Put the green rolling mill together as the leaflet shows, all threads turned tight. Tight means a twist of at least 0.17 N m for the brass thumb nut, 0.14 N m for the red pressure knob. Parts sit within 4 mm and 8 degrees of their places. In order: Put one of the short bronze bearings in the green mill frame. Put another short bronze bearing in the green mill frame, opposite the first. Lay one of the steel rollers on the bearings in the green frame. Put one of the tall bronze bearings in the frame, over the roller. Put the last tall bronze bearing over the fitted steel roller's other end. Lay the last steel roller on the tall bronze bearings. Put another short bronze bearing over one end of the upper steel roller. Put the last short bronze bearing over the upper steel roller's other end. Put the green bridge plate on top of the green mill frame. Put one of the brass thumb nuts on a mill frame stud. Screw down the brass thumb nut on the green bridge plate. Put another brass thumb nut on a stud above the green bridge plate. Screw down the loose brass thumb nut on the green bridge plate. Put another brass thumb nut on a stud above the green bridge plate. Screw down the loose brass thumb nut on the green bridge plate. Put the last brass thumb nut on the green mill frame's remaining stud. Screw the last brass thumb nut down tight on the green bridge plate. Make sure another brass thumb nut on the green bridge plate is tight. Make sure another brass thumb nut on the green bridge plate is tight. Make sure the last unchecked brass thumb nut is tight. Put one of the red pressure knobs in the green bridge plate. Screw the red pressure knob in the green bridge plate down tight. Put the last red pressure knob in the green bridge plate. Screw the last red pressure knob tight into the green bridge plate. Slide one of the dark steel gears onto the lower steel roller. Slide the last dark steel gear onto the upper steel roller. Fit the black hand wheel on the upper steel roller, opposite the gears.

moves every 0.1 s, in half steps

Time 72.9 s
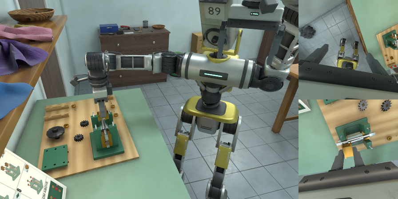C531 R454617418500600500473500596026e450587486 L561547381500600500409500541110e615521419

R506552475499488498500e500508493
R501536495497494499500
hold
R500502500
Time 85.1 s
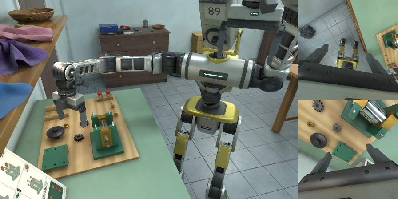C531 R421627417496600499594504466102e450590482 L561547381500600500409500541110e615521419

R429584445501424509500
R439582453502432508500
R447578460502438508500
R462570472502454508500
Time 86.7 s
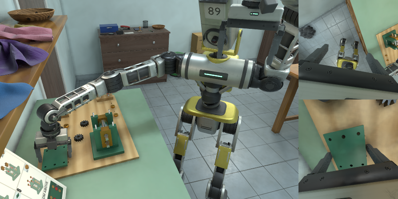C531 R403660404490599496594511532100e459600457 L561547381500600500409500541110e615522419

R500498500500500500460
R500498500502500499490
R500494500500500500490
R504470502500500500490
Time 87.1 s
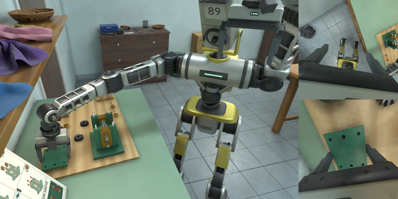C531 R403660404490599497594510532093e459600457 L561547381500600500409500541110e615522419

R509440504
R525410510
R542392519
R555388529
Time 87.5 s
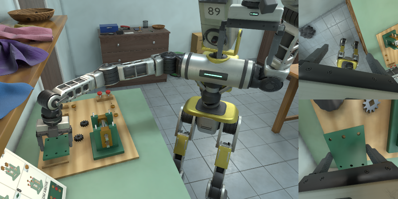C531 R407647405490599497594510532093e454594468 L561547381500600500409500541110e615522419

R569392533
R579400538
R589406542500502500500
R596420547
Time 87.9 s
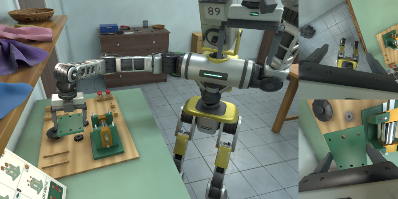C531 R425622414490599497594511531093e450588483 L561547381500600500409500541110e615522419

R604436551
R603468550e499492548
R593502544e500496547
R564528531
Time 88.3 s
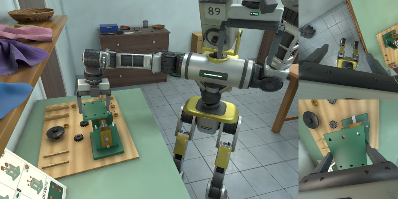C531 R447616425489599497594511531093e450587494 L561547381500600500409500541110e615522419

R532544514
R511536503
hold
hold
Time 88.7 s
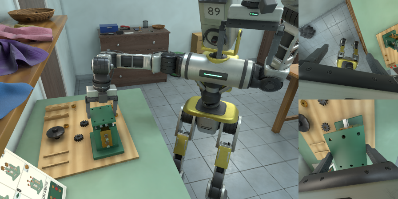C531 R451624427490599497594510531093e450589498 L561547381500600500409500541110e615522419

hold
hold
R503496501
hold
R504500502
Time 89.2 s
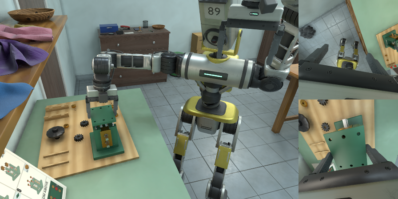C531 R451623427490599497594510531093e450589498 L561547381500600500409500541110e615521419

R501502502
R501504502
R501506502
R501506502
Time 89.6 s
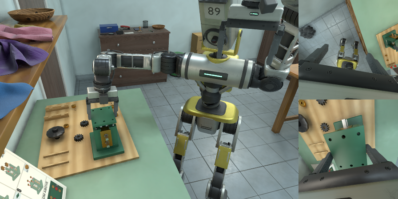C531 R451625427490599497594511531093e450589498 L561547381500600500409500541110e615521419

R500508500
R500512500
R500494500
hold
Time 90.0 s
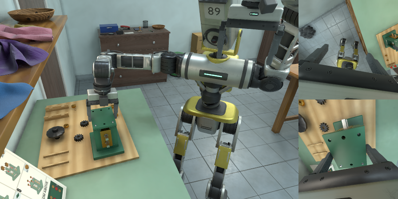C531 R451627427490599497594510532093e450589498 L561547381500600500409500541110e615522419

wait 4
R503494501
R503498501
R503502501498504501500
R503508501
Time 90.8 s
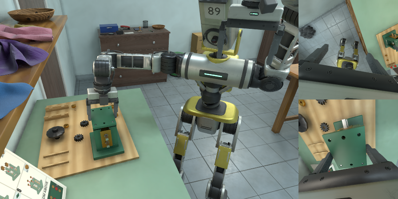C531 R451626427490599497594511532093e450589498 L561547381500600500409500541110e615521419

R503512501
R500496500500500500500
R503492501500502500500
R503488501
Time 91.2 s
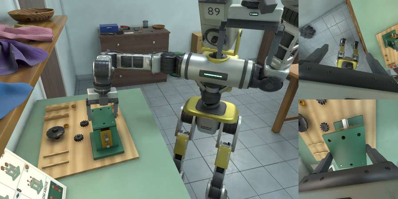C531 R451627427490599496594511532093e450589499 L561547381500600500409500541110e615522419

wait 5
R503492501
R503492501497502499500
R503494501493502497500
R503496501492502495500
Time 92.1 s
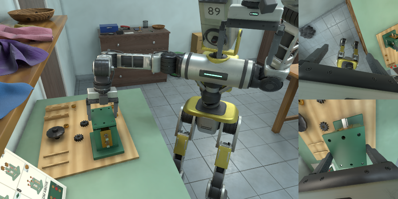C531 R451626427491599493595511531093e450589500 L561547381500600500409500541110e615521419

R503498501495500496500
R503498501496500498500
hold
hold
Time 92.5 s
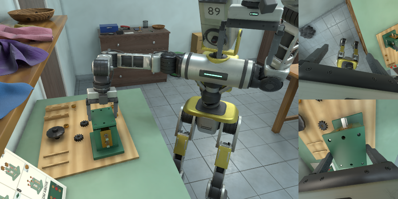C531 R451627427493599491595510531093e450590502 L561547381500600500409500541110e615521419

R503498501499502498500
R503502501493502497500
R503504501492500495500
R503504501495500496500
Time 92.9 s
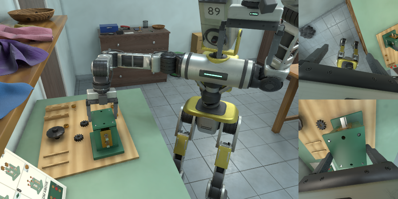C531 R451628427495599487595509530093e451590504 L561547381500600500409500541110e615521419

R503504501
R503504501
R503502501
hold
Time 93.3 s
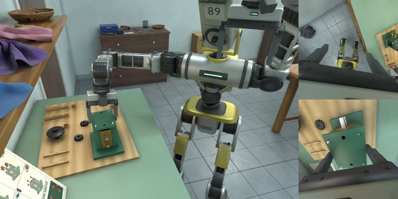C531 R451630427495599487595508530093e451590504 L561547381500600500409500541110e615521419

hold
R503500501500500500510
hold
hold
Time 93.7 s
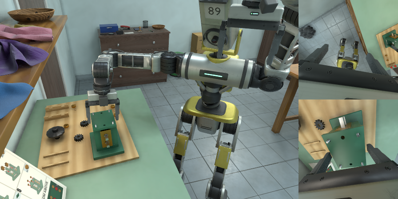C531 R451630427495599487595509530103e451590505 L561547381500600500409500541110e615521419

hold
R500498500
R501478502501492502500
R500454507501482502500
R502440534505462504500
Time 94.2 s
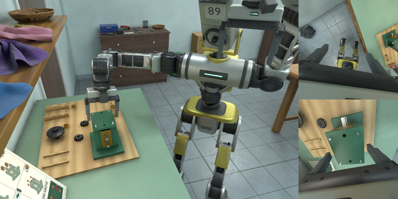C531 R451625427495599487593509537103e451589504 L561547381500600500409500541110e615521419

R506440567508440505460
R507462596510426505460
R510494616510420505460
R510526620509418504477
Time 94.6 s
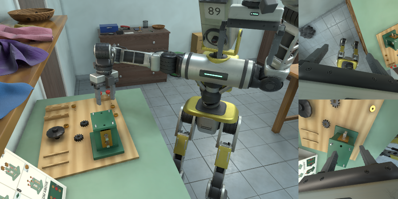C531 R453617447497600491561509579060e455588519 L561547381500600500409500541110e615522419

R510548616509418504500e559504616
R511568606510418501500e567506607
R510580597509418499500e570504588
R508592582507418500500e566500570
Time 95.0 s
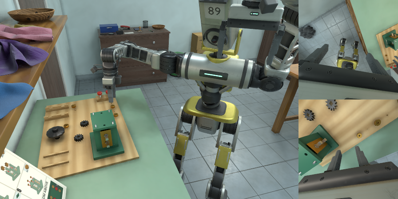C531 R455631471499600496502504600040e470589543 L561547381500600500409500541110e615521419

R505600565507420500500e553498552
R504588542506440499500
R501566518504464500500
R500536504503482501500
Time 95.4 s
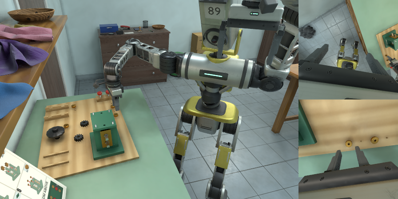C531 R456650481500600500458500591040e477588549 L561547381500600500409500541110e615521419

R500512500500494500500
hold
hold
hold
hold
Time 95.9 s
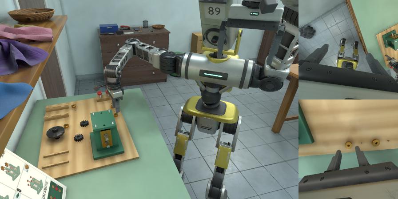C531 R456651481500600500456500590040e477588549 L561547381500600500409500541110e615521419

R496516500500498500500
R491534501
R494540501500498500500
R498536501e493504492
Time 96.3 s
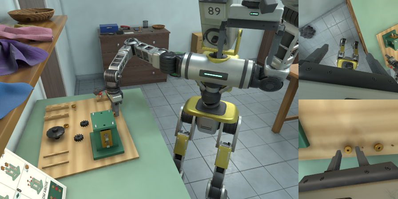C531 R455658481500600500454500589040e476587548 L561547381500600500409500541110e615521419

R500522500e497504499
R500508500500500500460e498506497
R500500500e500502500
hold
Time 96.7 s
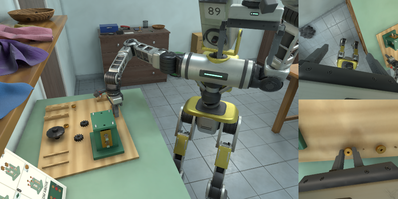C531 R455660481500600500454500589024e475588548 L561547381500600500409500541110e615522419

hold
R500496500
R501476497500498500500
R498452492500494500500
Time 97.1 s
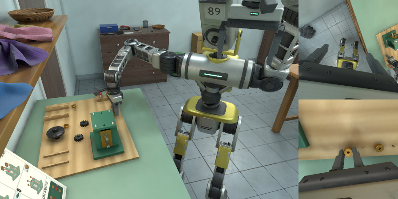C531 R455658481500600500454500589024e475588548 L561547381500600500409500541110e615522419

R490430471500484500500
R483414449500478500500
R478412434501474502500
R475418424500474500500
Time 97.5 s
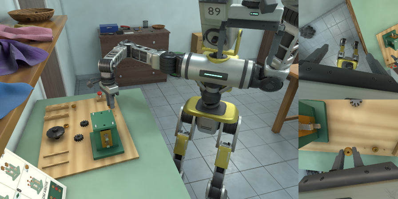C531 R452640471500600500441500581024e468588541 L561547381500600500409500541110e615522419

R472422419500474500500
R471426414500474500500
R471432410500474500500
R470438408500474500500
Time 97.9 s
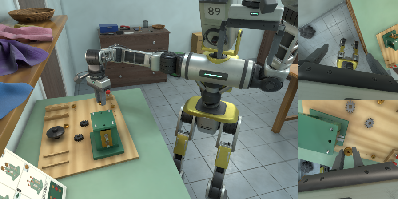C531 R444622449501600500424500565024e455589520 L561547381500600500409500541110e615522419

R470454413501476502500e470492401
R473474421499480503500e481488415
R483506449498486501500
R491530477498490501500
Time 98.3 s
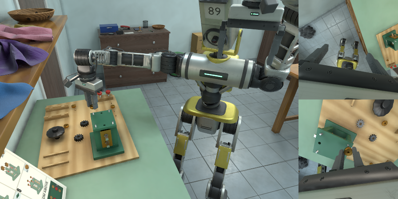C531 R440618436500600500416500555024e450587503 L561547381500600500409500541110e615521419

R497526495
hold
hold
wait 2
R498502501
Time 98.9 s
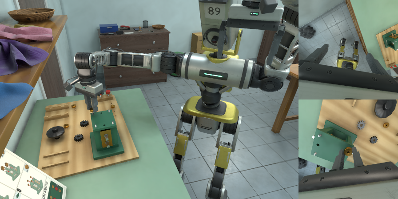C531 R440621435500600500415500553024e450588503 L561547381500600500409500541110e615521419

R498504501
R499506503
R501506502
R500508500
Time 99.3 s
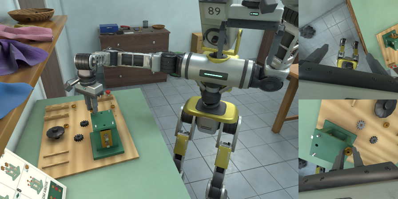C531 R439622435500600500415500553024e451588504 L561547381500600500409500541110e615521419

R500508500502500499500
R500508500
R500508500
R500504500
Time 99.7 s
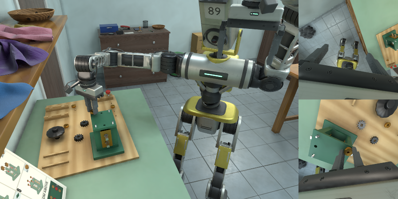C531 R439624435500600500415500553024e451589503 L561547381500600500409500541110e615521419

hold
hold
R500500500500550500500
R500500500500600500500
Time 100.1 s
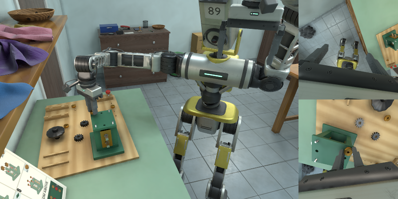C531 R439624435500600500432500574024e451589503 L561547381500600500409500541110e615521419

R500500500501614502500
R500500500501616502500
R500500500498616501500
R498500501500616500500
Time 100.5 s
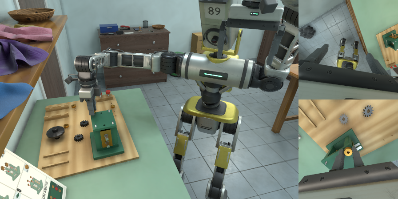C531 R439625435500600500514500599024e451589504 L561547381500600500409500541110e615521419

R500500500500616500500
R500500500501616502500e500494504 Le500500500
R500500500501616502500
R498500501500616500500
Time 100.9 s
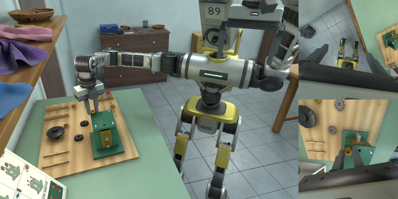C531 R439625435500600500586500552024e451588504 L561547381500600500409500541110e615521419

R498500501498616501500
R498500501499616503500
R498500501501616502500
R498500501501616502500
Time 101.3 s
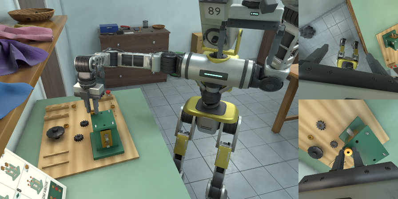C531 R439625435500600500594500466024e451589504 L561547381500600500409500541110e615521419

R498500501501616502500
R498500501501616502500
R498500501501616502500e503496501
R498500501501616502500
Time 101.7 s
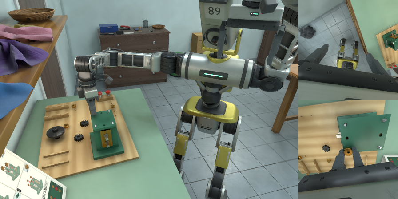C531 R439625435500600500533500406024e451589504 L561547381500600500409500541110e615521419

R499500503501616502500
R499500503501616502500
R499500503501616502500
R500500500500616500500
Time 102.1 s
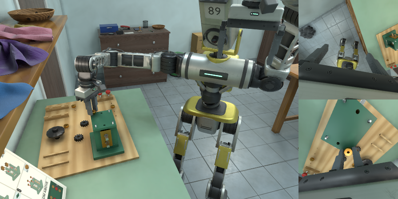C531 R439625435500600500448500415024e451589504 L561547381500600500409500541110e615521419

R500500500500616500500
R501500502500608500500e501494502
R499500503500568500500 Le500502500
R499500503500524500500
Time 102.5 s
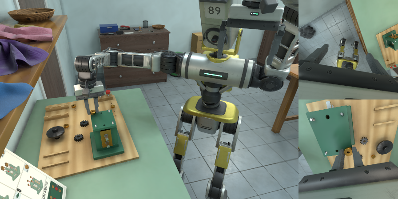C531 R439625435500600500407500463024e451589504 L561547381500600500409500541110e616521419

hold
hold
R500500500500500500510
R500500500500500500508
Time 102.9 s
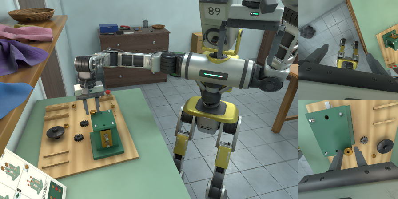C531 R439625435500600500407500464034e451589504 L561547381500600500409500541110e615521419

R500500500
hold
R500500500500490500500
R500500500500450500500e502494499
